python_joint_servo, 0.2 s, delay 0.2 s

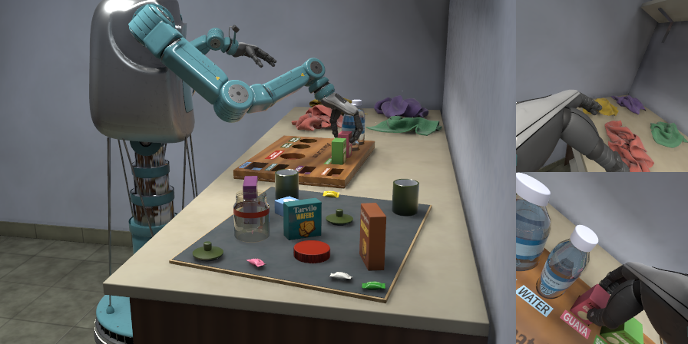R joints 49 17 -39 81 7 -86 58, 613 -195 83, 0 2 -100, 90 -43 0, 29, tips 16 25 125, 23 69 126, 6 69 125. L joints -25 46 38 138 33 -58 97, 429 430 247, 71 -41 -57, -50 -86 0, 96, tips 15 12 123, 21 -106 124, 4 -106 125. Torso joints 323. Base. Camera 245 -1906 484, 6 96 -28, 100 -7 -2
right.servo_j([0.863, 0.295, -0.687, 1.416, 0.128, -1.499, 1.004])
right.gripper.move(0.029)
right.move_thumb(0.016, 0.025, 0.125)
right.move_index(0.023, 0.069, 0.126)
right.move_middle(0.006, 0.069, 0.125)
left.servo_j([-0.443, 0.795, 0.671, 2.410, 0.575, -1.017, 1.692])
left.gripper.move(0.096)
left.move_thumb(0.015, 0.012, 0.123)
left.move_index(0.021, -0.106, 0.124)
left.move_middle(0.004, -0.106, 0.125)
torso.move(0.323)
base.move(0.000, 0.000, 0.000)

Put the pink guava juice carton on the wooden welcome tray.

right.servo_j([0.858, 0.294, -0.688, 1.408, 0.125, -1.487, 1.005])
right.gripper.move(0.014)
right.move_thumb(0.017, 0.035, 0.122)
right.move_index(0.023, 0.063, 0.124)
right.move_middle(0.006, 0.065, 0.124)
